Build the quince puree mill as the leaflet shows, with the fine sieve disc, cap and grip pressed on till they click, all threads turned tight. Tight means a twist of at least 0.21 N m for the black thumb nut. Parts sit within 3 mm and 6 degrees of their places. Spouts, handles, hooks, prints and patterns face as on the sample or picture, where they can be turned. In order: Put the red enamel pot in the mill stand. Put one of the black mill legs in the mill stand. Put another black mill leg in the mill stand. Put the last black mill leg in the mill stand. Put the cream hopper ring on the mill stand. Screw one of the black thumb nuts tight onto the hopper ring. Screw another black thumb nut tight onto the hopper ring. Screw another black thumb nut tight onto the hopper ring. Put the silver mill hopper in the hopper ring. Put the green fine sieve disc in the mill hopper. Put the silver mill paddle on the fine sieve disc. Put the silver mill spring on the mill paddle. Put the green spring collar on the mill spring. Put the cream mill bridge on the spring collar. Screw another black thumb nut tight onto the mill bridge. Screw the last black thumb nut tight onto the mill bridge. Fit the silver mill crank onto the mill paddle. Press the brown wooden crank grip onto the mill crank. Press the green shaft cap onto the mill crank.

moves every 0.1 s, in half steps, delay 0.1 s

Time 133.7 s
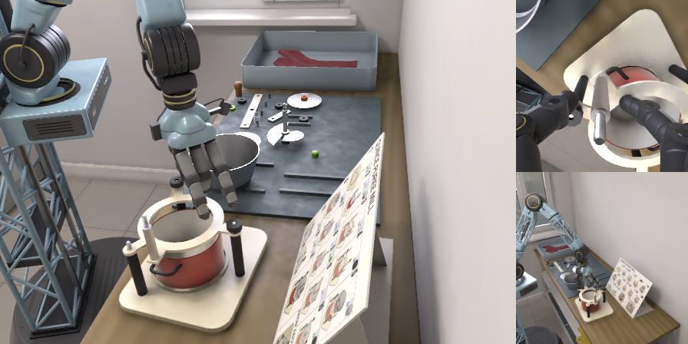C533 R457635453499600500552500415046t500462676i530613666m500531678r470612667e421483526

R470500465t500507498i500509492r500510492
R455498478i500507494
R449498499t500501501e476486497
R451500516500500500500t500498502r500502499e474484507
R464502531t500497502
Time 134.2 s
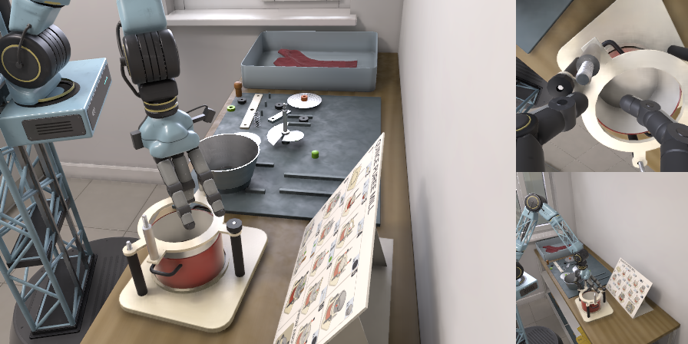C533 R448635447500600500552500415036t500473673i530624657m500532678r470624658e420483522

R480500541t500494502
R505500543t500492503
R529500536t500491502
R548502522t500493502r500502498
R559504504
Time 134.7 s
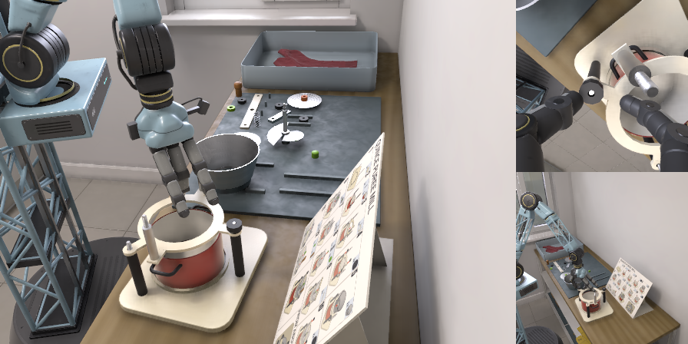C533 R447635456500600500553500415045t500464676i530625657m500532678r470623659e415480526

R555502484t500502500
R542502466t500506499
R520500456t500508499r500503497
R498500454t500510498
R469500464t500509498
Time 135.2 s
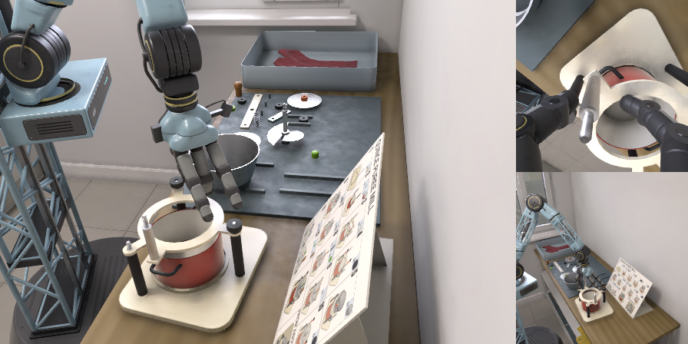C533 R457635451500600501552501414046t500462677i530625657m500532678r470623659e422484525

R449500475t500506499
R445500498t500502500
R451500516t500498501e473484508
R465500533t500496501
R483500541t500494501
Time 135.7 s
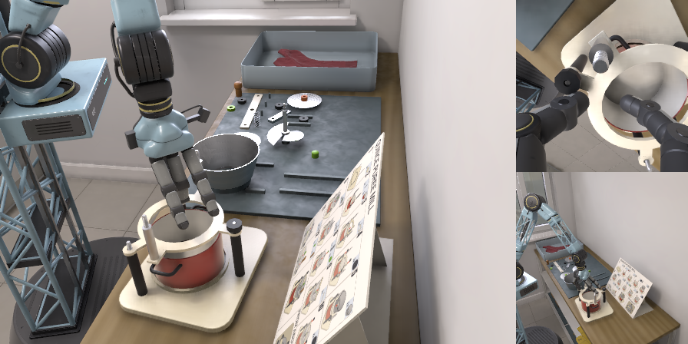C533 R446635449500600500552500415036t500473675i530625657m500532678r470622659e418482522

R507502542t500493502
R529502536t500492502
R548502522t500494501
R558502505
R554502483t500502500
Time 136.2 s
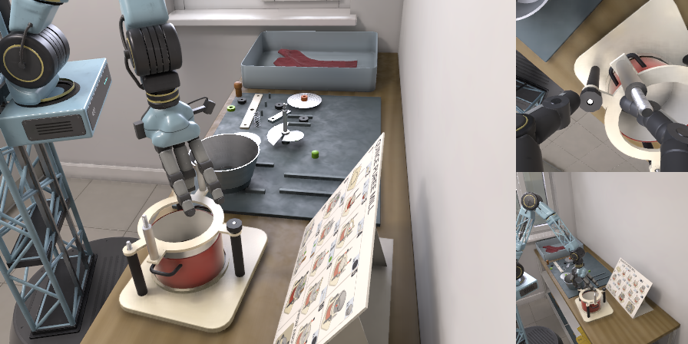C533 R450635457499600500553501415048t500460677i530625657m500532678r470622659e416480527

R542502466t500506499
R520500456t500508499
R498502454t500510499
R471500464t500508499
R451500477t500505499
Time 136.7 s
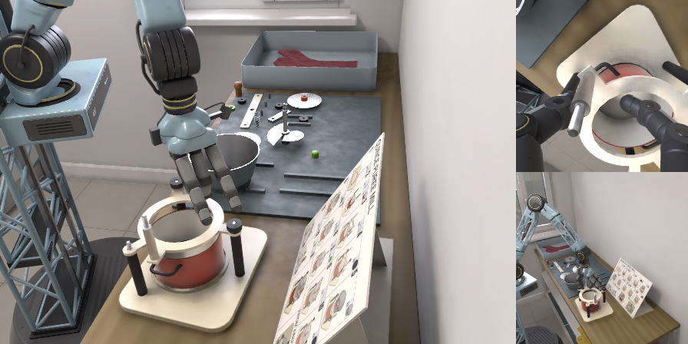C533 R456635449499600501552501414042t500467676i530625657m500532678r470622659e423484524

R446500499t500501500
R449500515
R464500531t500495501e478484517
R480500541t500492502
R505502543t500491502
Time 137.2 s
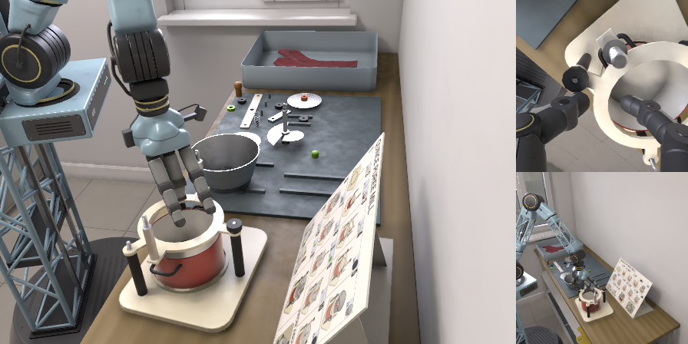C533 R444635451500600500552500415035t500473674i530625657m500532678r470622659e417481522

R529502536t500491502
R547502520t500493501
R556502504
R554502483t500501500
R543502473t500505500
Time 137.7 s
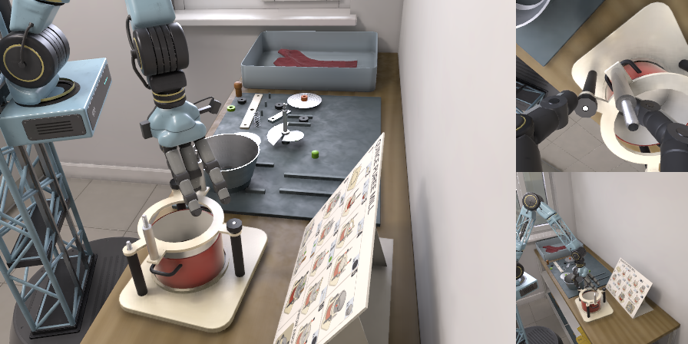C533 R453635456499600500553501415050t500459677i530625657m500532678r470622659e418481527

R527502492t500508499
R509502519t500509499
R479500537t500508499
R455498537t500503499
R445498516t500501500
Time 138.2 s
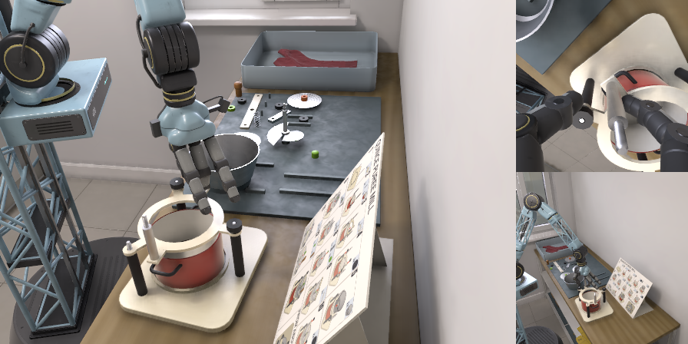C533 R454636459500600500552500415042t500466676i530625657m500532678r470622659e420482528

R451500498
R472500492
R490500495
hold
hold
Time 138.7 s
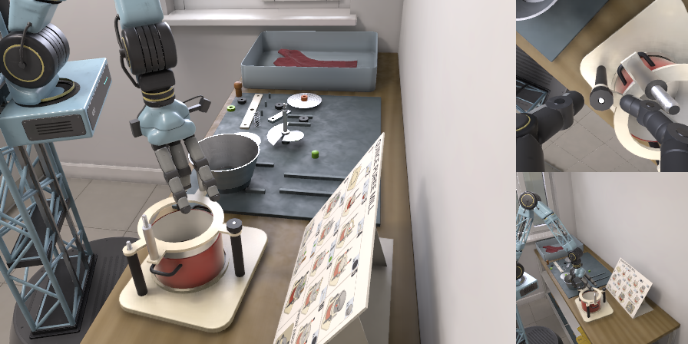C533 R446635459500600500552500415042t500466676i530625657m500532678r470622659e414479527

R506500489
R514500483
R532500482
R546500489e532518507
R550500481t500504499
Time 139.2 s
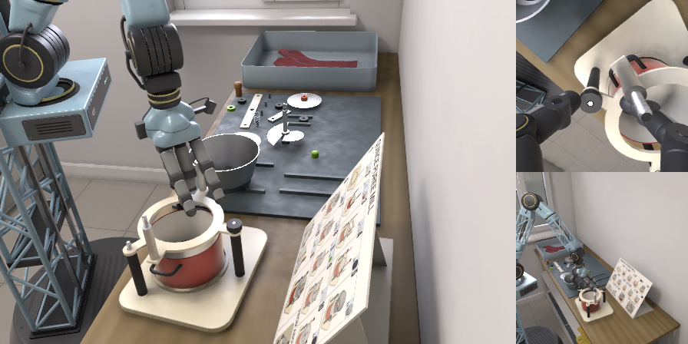C533 R450635457500600501552501415047t500461677i530625657m500532678r470622659e416480527

R541502467t500507498
R519502457t500508498
R496502456t500508498
R471502467t500506499
R453500480
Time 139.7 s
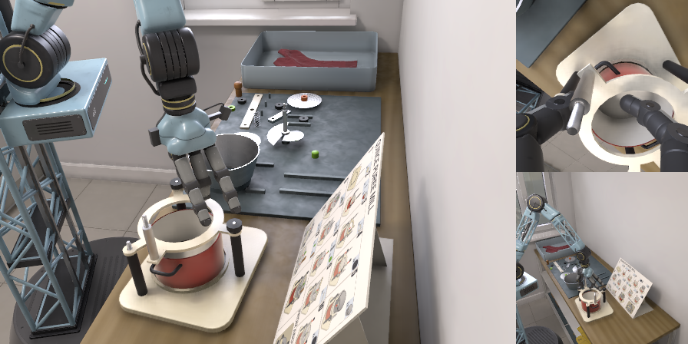C533 R456636449499600500552501415040t500468675i530625657m500532678r470622659e423485524

R449498499t500499501
R451500516
R462500533t500493502
R480500541t500491502
R505502543t500491502
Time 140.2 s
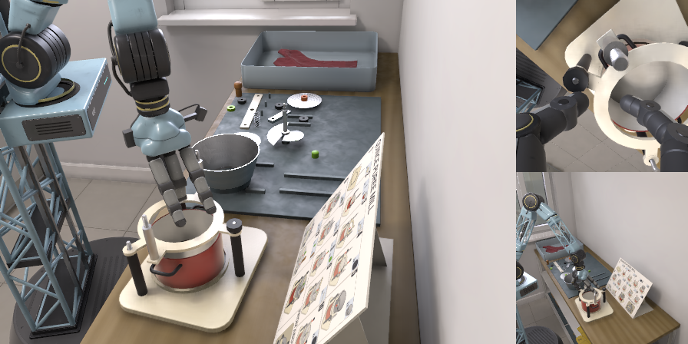C533 R445635451500600500552500415037t500472675i530625657m500532678r470622659e417481522

R524502537t500492502
R516502531t500494501
R501502526t500497501
R492500515t500501500
Rt500503499
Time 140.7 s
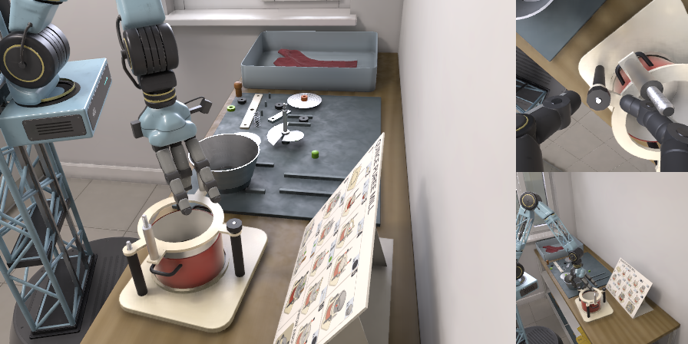C533 R446636459500600500552500415046t500462677i530625657m500532678r470622659e414479527

R501500502
Rt500503499
R502500499
R506500489
R515502481
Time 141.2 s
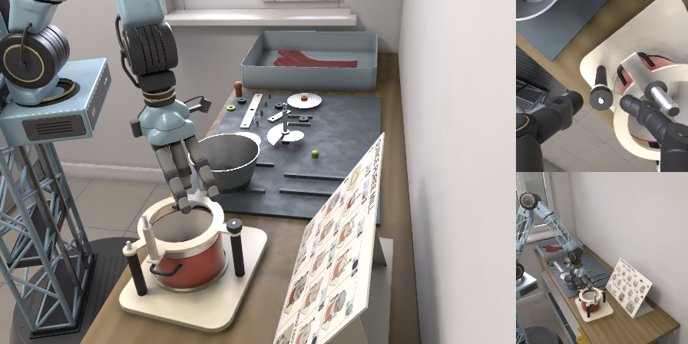C533 R446636459500600500552500415043t500466676i530625657m500532678r470622659e414479527

R534502484e530516501
R547500491t500501500
R552500481
R542502472t500507499
R523502490t500509499
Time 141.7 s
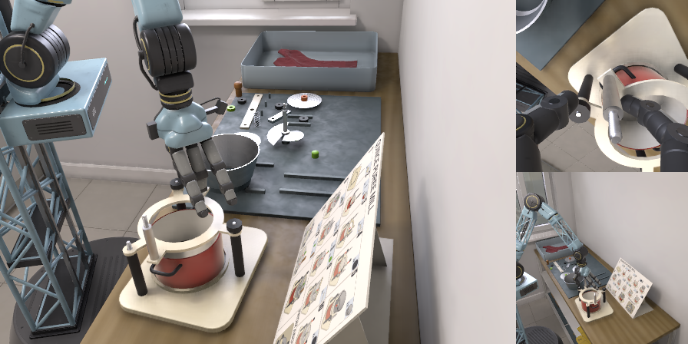C533 R456635455499600501552501415048t500460676i530625657m500532678r470622659e420483527

R506502522t500508499
R477498541t500503500
R455498537t500499500
R444500514
R451500498
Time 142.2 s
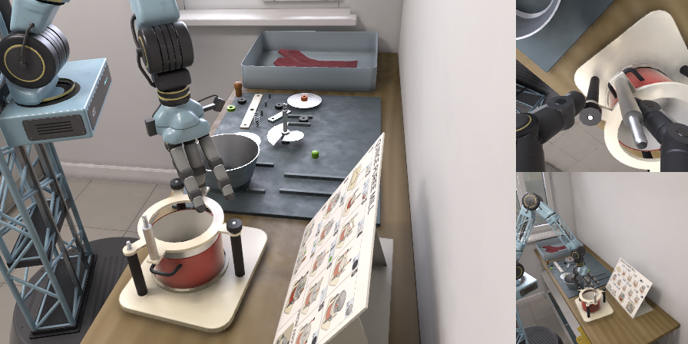C533 R452636460500600500552500415040t500468676i530625657m500532678r470622659e418481529

R471500491
R489500496
hold
hold
R500504500t500501500m500499500r500502498
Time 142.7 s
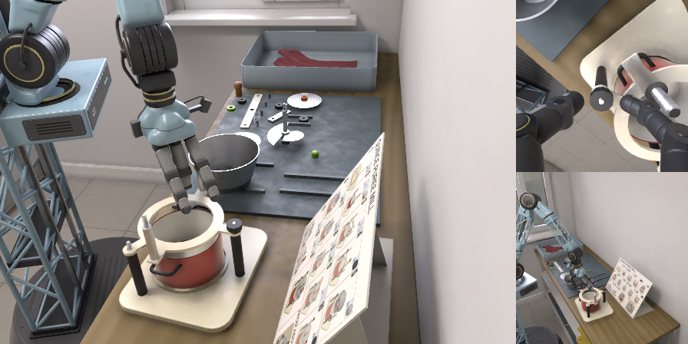C533 R446636459500600500552500415042t500467676i530625657m500532678r470622659e414479527

R500508500t500505500m500495500
hold
Rm500495500
Rt500505500m500495500
Rt500504500m500495500
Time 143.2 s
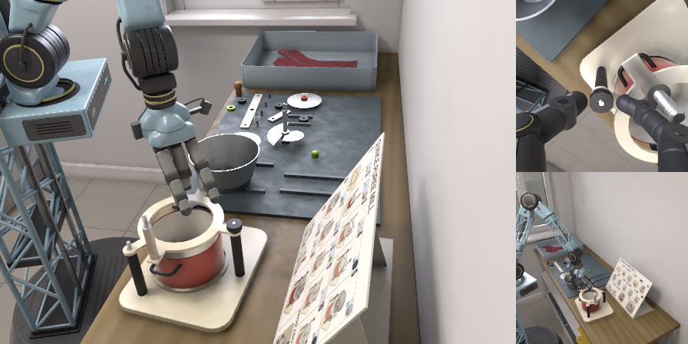C533 R446637459500600500552500415032t500471676i530625657m500527678r470621660e415479527

Rt500504500m500495500
Rt500504500m500495500
Rt500499500m500499500
Rt500512496i500497503m500482493r500501499
Rt500524490i500493506m500464482r500498502
Rt500534484i500493506m500452471r500494505
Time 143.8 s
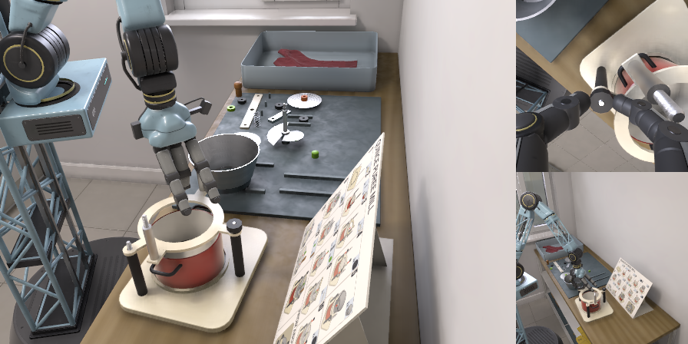C533 R446637459500600500552500415023t500475675i530624658m500521678r470621660e415479527

Rt500532484i500492506r500492506
Rt500533484i500492506m500453472r500491506
R500500500500502500500i500492506r500493505
R500500500500514500500i500492505r500492505
R500498500500530500500i500492505r500492505
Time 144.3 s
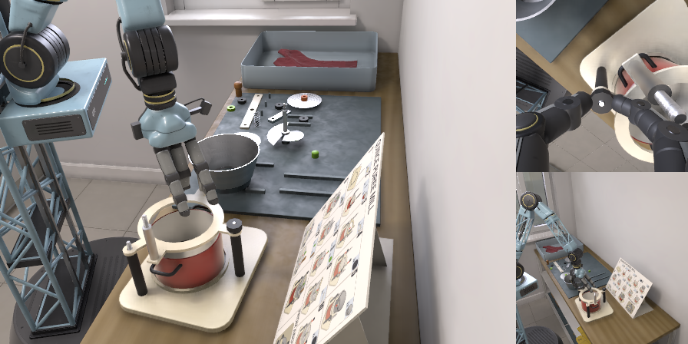C533 R446637459500600500551500414020t500477675i530612667m500520677r470610668e415479527

R500500500500550500500i500492505e522510523
R500500500500568500500i500492505r500494503
R500500500500576500500i500492505r500495502
R498500501500576500500
R498500501500572500500i500497501r500495502
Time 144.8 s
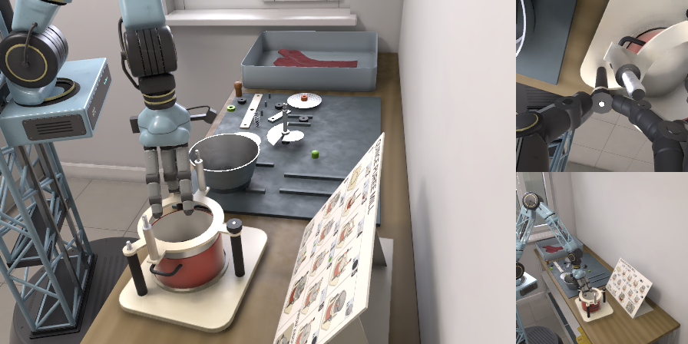C533 R446637459500600500501500400020t500477675i530600674m500521677r470600674e420482533

R498500501501566502500r500495502
R498498501500560500500
R498500501500554500500i500498501e526520527
R498500501500550500500
R498500501501544502500
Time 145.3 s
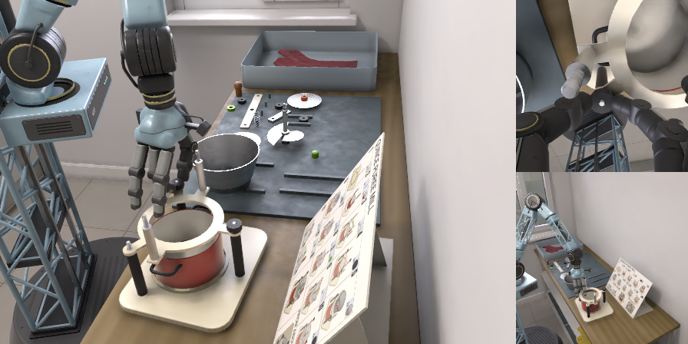C533 R446637460500600500449500414021t500477675i530597675m500521677r470595676e426486539

R498498501500532500500
R498500501500520500500
R500500500500498500500
hold
hold
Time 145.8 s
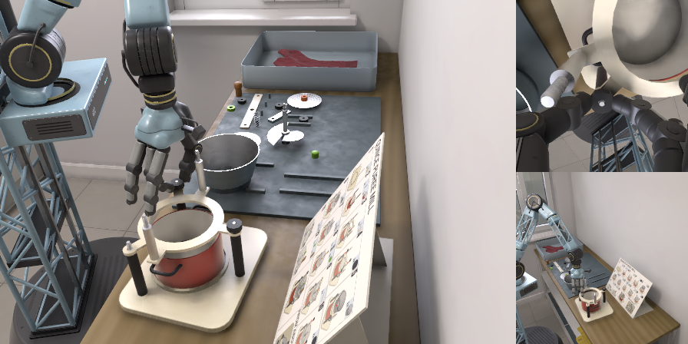C533 R446637460500600500437500422021t500477675i530596676m500521677r470595676e429489542

hold
hold
R498498501502504499500t500527487i500499500m500458477
R497498500t500512496m500481493
Rt500499500i500501500m500499500
Ri500501500m500501500
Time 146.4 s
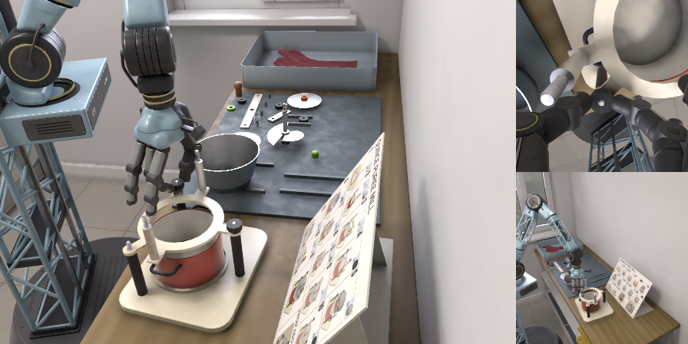C533 R446637459500600500437500422022t500476675i530595676m500521677r470595676e429488542

R498496501
R498496501t500500499m500500499
R500496500500500500500t500499499m500501499
R500498500t500495500i500506497m500505500r500507497
Rt500494500i500516491m500506500r500516491
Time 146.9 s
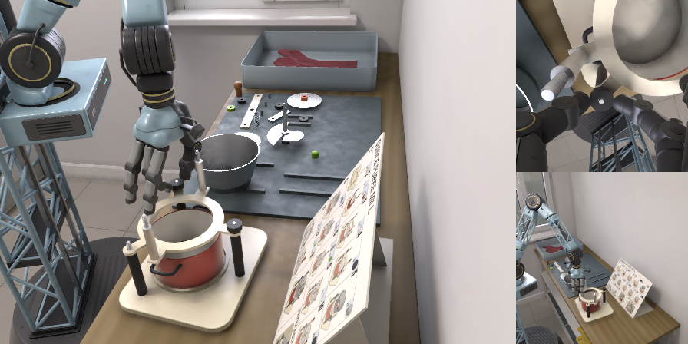C533 R446636460500600500437500423027t500474675i530596676m500524677r470595676e428488542

Rt500495501i500521487m500505501r500517491
Rt500498501i500519487r500516490
Ri500512491r500514490
R500498500i500509493r500512491
R500490500i500506495r500509493
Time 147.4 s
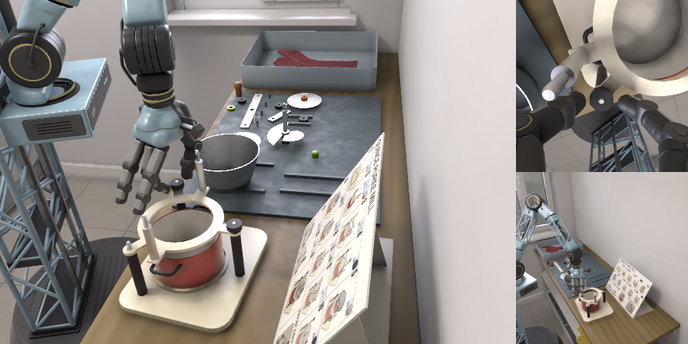C533 R446636460500600500437500423037t500469676i530620661m500529678r470617663e428488542

R501478502t500498500m500501500r500505496
R506458510500494500500t500497500m500502500
R515442524500488500500i500501499
R528436545500478500500
R541438562500470500500m500501500
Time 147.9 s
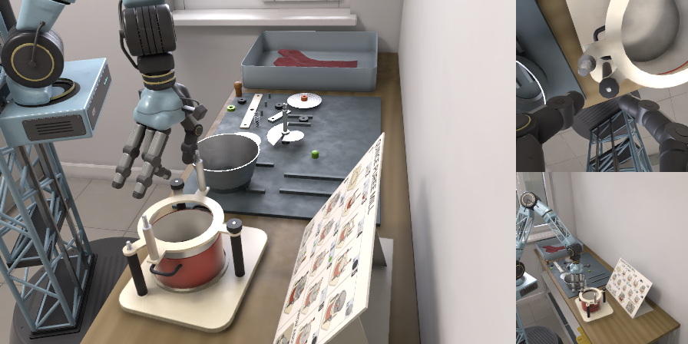C533 R448627463500600500441500419041t500467676i530624658m500531678r470625657e422484546

R549440571501466502500e437474549
R550442576501464502500i500502498e440478544
R550456576501464502500
R551472577500462500500
R553494579500462500500
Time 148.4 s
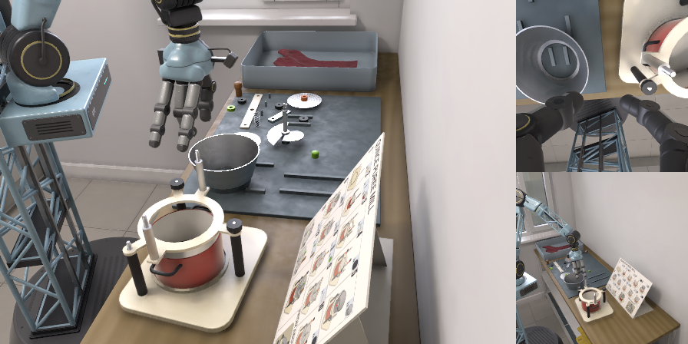C533 R460613481500600500469500405042t500466676i530623659m500531678r470625657e405477557

R554506580502462499500
R553516579503462500500
R551520577503462500500
R550524579502462499500
R551524580502462499500
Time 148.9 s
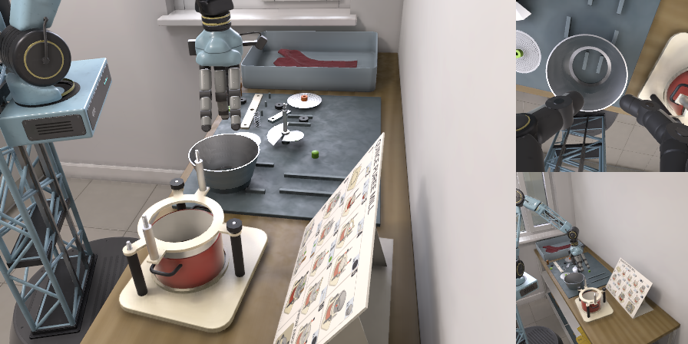C533 R474616502499600500503500400042t500466676i530623659m500532678r470625657e403477562

R551524580502462499500e518516527
R553524579500462500500
R551522580502462499500
R550522579502462499500
R551522577502464499500
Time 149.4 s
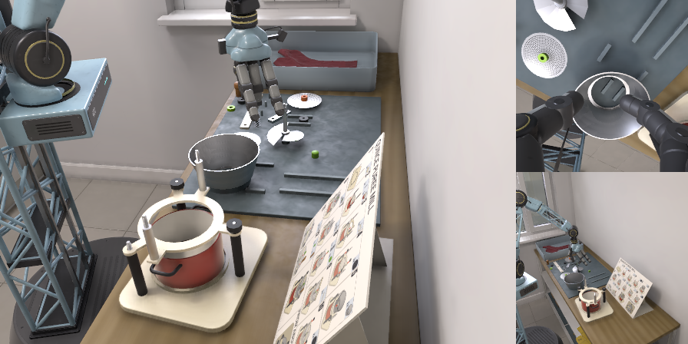C533 R487622523499600500537500407042t500466676i530623659m500532678r470625657e408482569

R553524579502464499500
R551524580502462499500
R551524577502462499500
R551526577502462499500
R551530577502462499500e531530529
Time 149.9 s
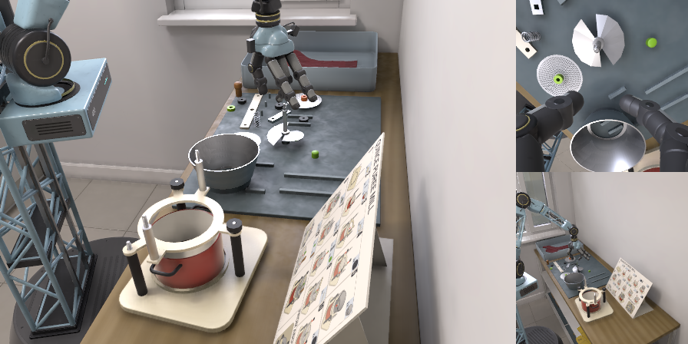C533 R500628543499600500566500425042t500466676i530623659m500532678r470625657e415487575

R550536576502462499500
R550544579502464499500
R550554576502464499500
R549562574500464497500
R547570573500466497500
